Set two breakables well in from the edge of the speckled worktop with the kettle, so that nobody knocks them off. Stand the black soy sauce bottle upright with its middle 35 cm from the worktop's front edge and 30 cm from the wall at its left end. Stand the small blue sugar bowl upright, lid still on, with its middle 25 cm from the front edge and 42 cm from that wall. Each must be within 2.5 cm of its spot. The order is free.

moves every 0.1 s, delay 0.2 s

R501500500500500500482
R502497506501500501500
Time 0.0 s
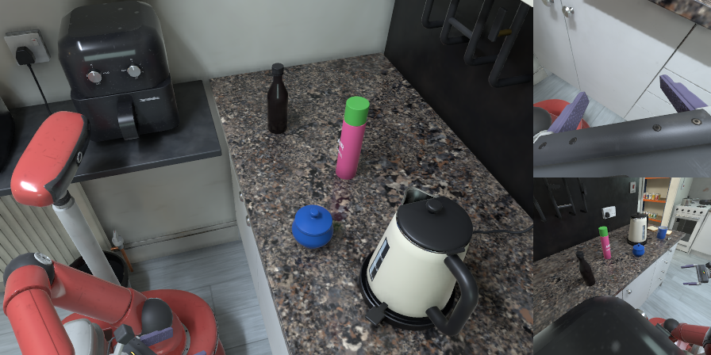C546 R456713339571545554570459442110e364706375

R505493514
R508487526502499502500
R510481536504498503500
R512478541505498504500
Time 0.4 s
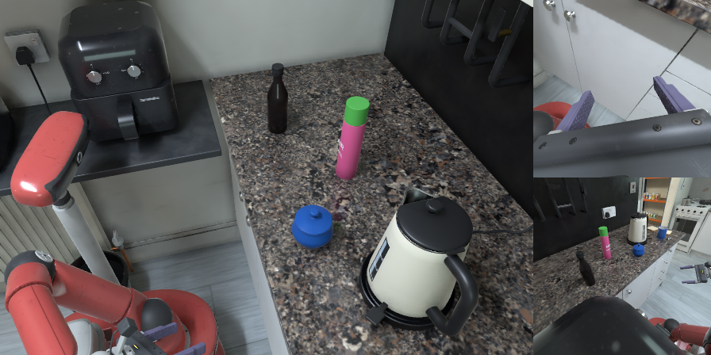C546 R458710345570546555571461442092e364705378

R512476544505498504500
R512476546505497504500
R512476547505497503500
R513476546506497503500
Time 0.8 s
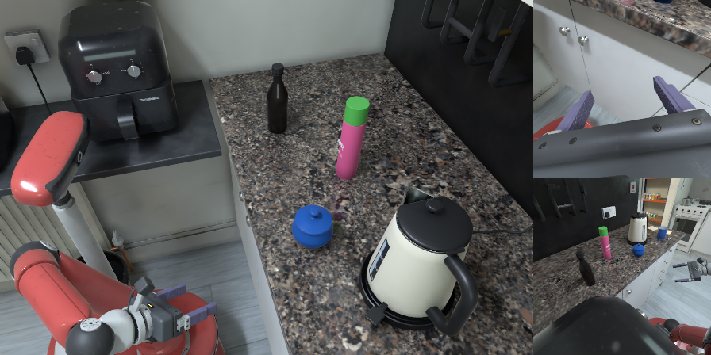C546 R463700364565546560575470441092e365704384

R513476546506497503500
R514478546506497503500
R515479547506497502500
R515480547505497502500
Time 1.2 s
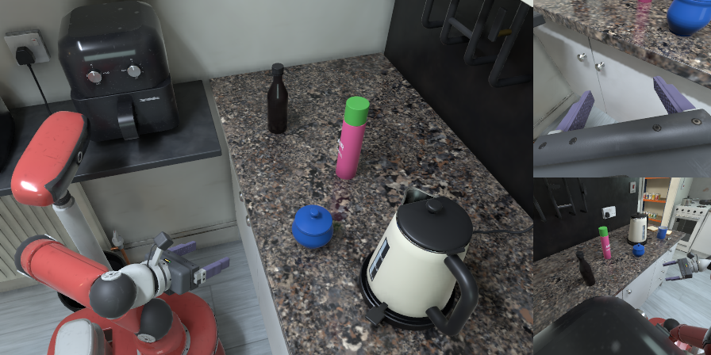C546 R468690385560544567579478443092e367703387

R515481547505497502500
R516481547506497502500
R516482547506497502500
R517483547506497502500
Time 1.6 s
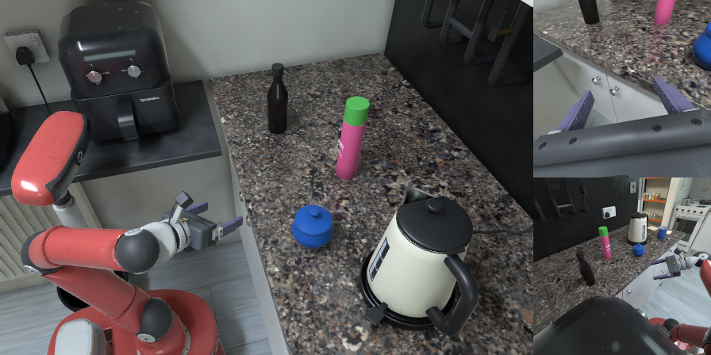C546 R475681406556540572582485445092e371701388

R517484547506497501500
R518485548506497501500
R518485548506497501500
R518486547506497501500
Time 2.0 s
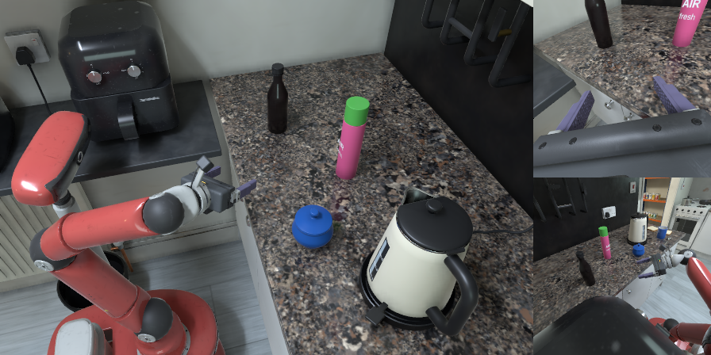C546 R482674427551536578585492448092e378698389

R518487547506497500500
R518489547505498500500
R519490548505498500500
R519492546505498500500
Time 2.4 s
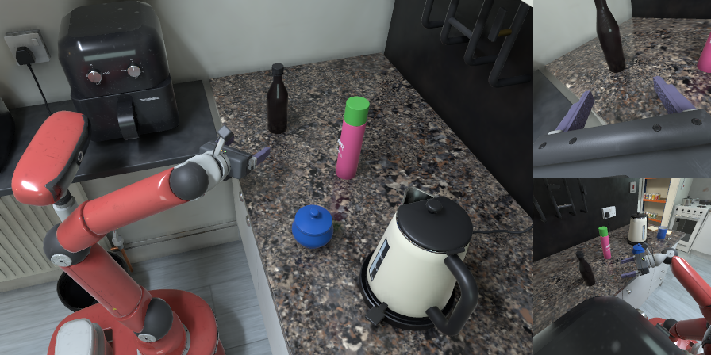C546 R490669448548530582587497451092e387694389

R519494543505498499500
R516497536
R512500526502500499500
R507500514
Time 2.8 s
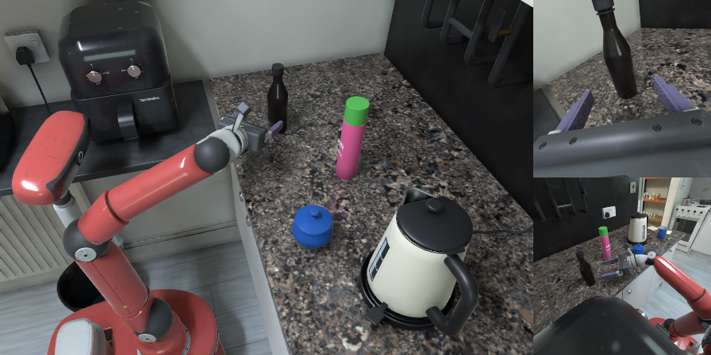C546 R497666468545525585588500453092e399692390

R503499504501500500500
hold
hold
R500500499
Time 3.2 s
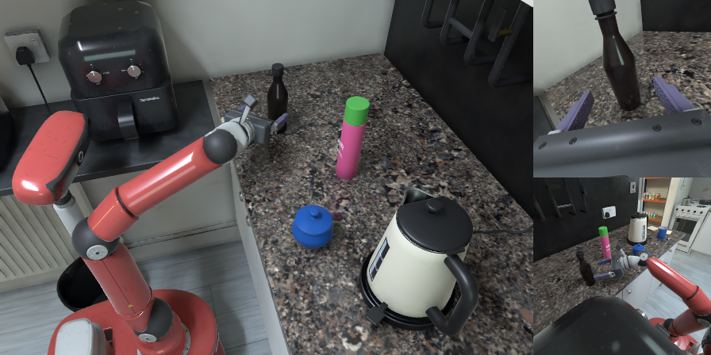C546 R500666472545524586588500453092e402691390

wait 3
R500499498
hold
hold
R500500500
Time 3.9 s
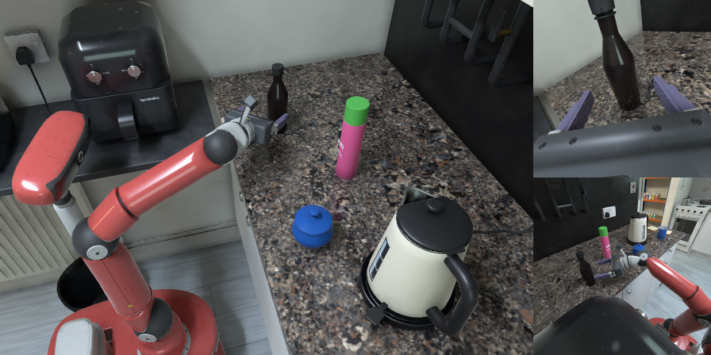C546 R500666471545524586588500453092e402691390

R504500506502500499500
R508500514504500498500
R513501523504501498500
R515503528503501498500
R515504526502500499500
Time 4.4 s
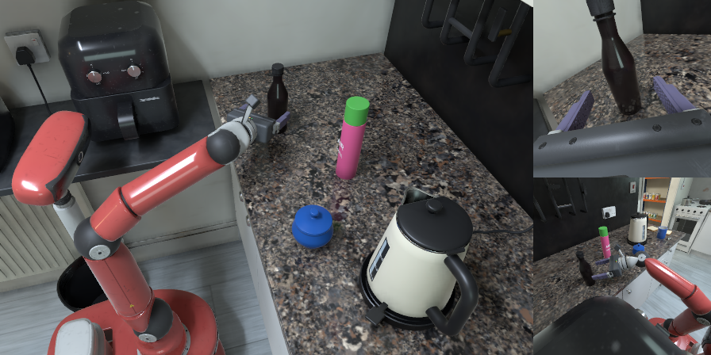C546 R502667476546520586588500453092e405691390

R512503520
R508502515501500499500
R505501510501500499460
R502500505500500500460
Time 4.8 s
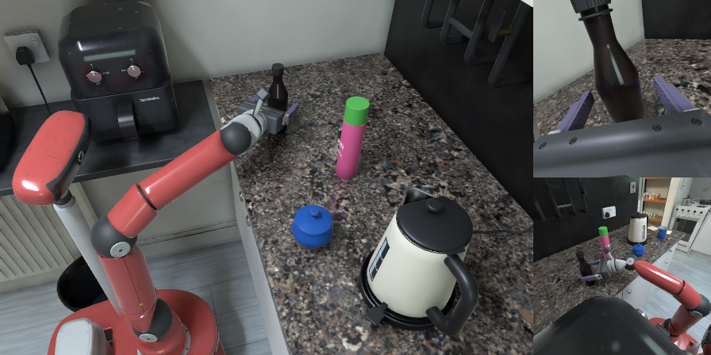C546 R508669487546518587588500453092e414691391

R501500501500500500460
R500499500500500500460
R499499499500500500460
R499499499501500500490
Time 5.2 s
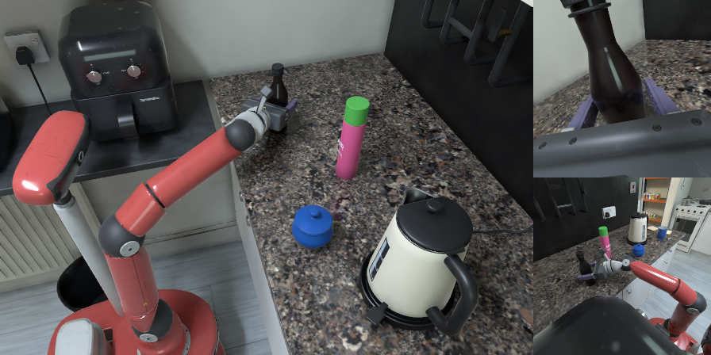C546 R509669489547518587588500453055e416691391

R499499498501500500490
R499499499500500500490
hold
hold
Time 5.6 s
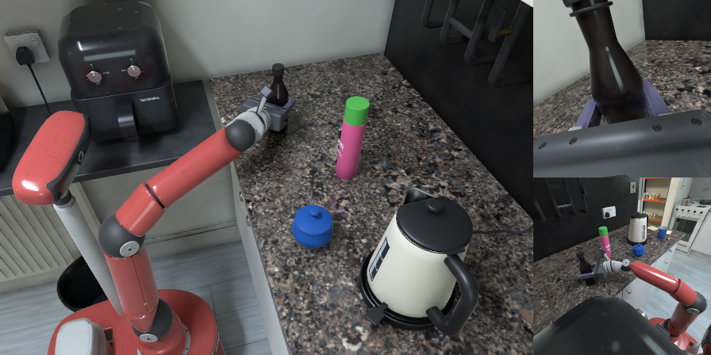C546 R509669489547517587588500453055e416691391

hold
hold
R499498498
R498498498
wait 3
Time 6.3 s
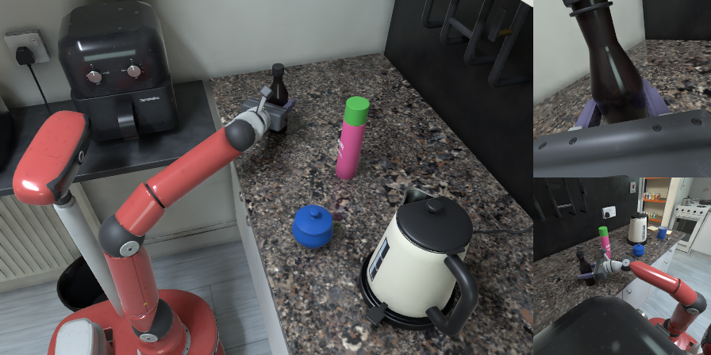C546 R509669489547518587588500453055e416691391

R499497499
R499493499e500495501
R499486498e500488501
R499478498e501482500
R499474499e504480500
